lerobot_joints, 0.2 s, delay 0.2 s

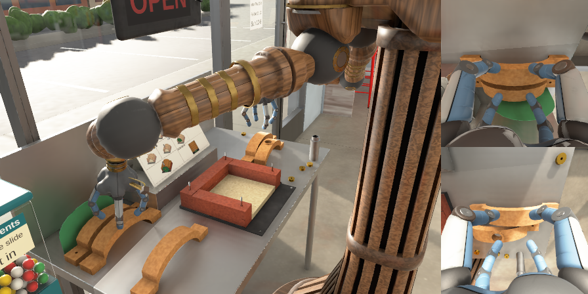R joints 85 55 -94 119 57 -103 166, 524 -422 159, 0 0 -100, -71 -71 0, 91, tips 0 -55 178, 56 0 179, 0 55 179, -55 0 178. L joints 66 84 -115 104 70 -61 1, 650 404 116, 16 0 -99, -70 70 -11, 89, tips 0 54 179, 54 0 179, 0 -55 179, -54 0 179. Torso joints 452. Base. Camera -125 1025 787, 47 -77 -43, -86 -50 -4
{"right_j1.pos": 85.2, "right_j2.pos": 54.8, "right_j3.pos": -93.6, "right_j4.pos": 118.7, "right_j5.pos": 56.9, "right_j6.pos": -103.2, "right_j7.pos": 165.6, "right_grip.pos": 47, "right_thumb_x.pos": 0.0, "right_thumb_y.pos": -55.4, "right_thumb_z.pos": 178.4, "right_index_x.pos": 55.5, "right_index_y.pos": 0.0, "right_index_z.pos": 178.6, "right_middle_x.pos": 0.5, "right_middle_y.pos": 55.0, "right_middle_z.pos": 178.8, "right_ring_x.pos": -55.1, "right_ring_y.pos": -0.3, "right_ring_z.pos": 178.3, "left_j1.pos": 65.8, "left_j2.pos": 83.8, "left_j3.pos": -115.3, "left_j4.pos": 104.3, "left_j5.pos": 69.7, "left_j6.pos": -60.7, "left_j7.pos": 1.0, "left_grip.pos": 46, "left_thumb_x.pos": 0.0, "left_thumb_y.pos": 53.9, "left_thumb_z.pos": 179.2, "left_index_x.pos": 54.1, "left_index_y.pos": 0.4, "left_index_z.pos": 178.9, "left_middle_x.pos": 0.3, "left_middle_y.pos": -54.8, "left_middle_z.pos": 179.1, "left_ring_x.pos": -54.0, "left_ring_y.pos": -0.2, "left_ring_z.pos": 179.2, "t1.pos": 452.3, "forward.pos": 0.0, "left.pos": 0.0, "turn_left.pos": 0.0}

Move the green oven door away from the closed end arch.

{"right_j1.pos": 85.1, "right_j2.pos": 54.8, "right_j3.pos": -93.5, "right_j4.pos": 118.6, "right_j5.pos": 57.0, "right_j6.pos": -103.3, "right_j7.pos": 165.6, "right_grip.pos": 46, "right_thumb_x.pos": 0.0, "right_thumb_y.pos": -55.3, "right_thumb_z.pos": 178.4, "right_index_x.pos": 55.4, "right_index_y.pos": 0.6, "right_index_z.pos": 178.5, "right_middle_x.pos": 1.0, "right_middle_y.pos": 55.1, "right_middle_z.pos": 178.6, "right_ring_x.pos": -55.0, "right_ring_y.pos": -0.9, "right_ring_z.pos": 178.2, "left_j1.pos": 65.5, "left_j2.pos": 82.3, "left_j3.pos": -116.2, "left_j4.pos": 103.1, "left_j5.pos": 68.3, "left_j6.pos": -60.1, "left_j7.pos": 0.9, "left_grip.pos": 46, "left_thumb_x.pos": 0.0, "left_thumb_y.pos": 53.8, "left_thumb_z.pos": 179.2, "left_index_x.pos": 54.0, "left_index_y.pos": 0.4, "left_index_z.pos": 178.9, "left_middle_x.pos": 0.4, "left_middle_y.pos": -55.4, "left_middle_z.pos": 179.0, "left_ring_x.pos": -53.9, "left_ring_y.pos": -0.2, "left_ring_z.pos": 179.3, "t1.pos": 452.3, "forward.pos": 0.0, "left.pos": 0.0, "turn_left.pos": 0.0}
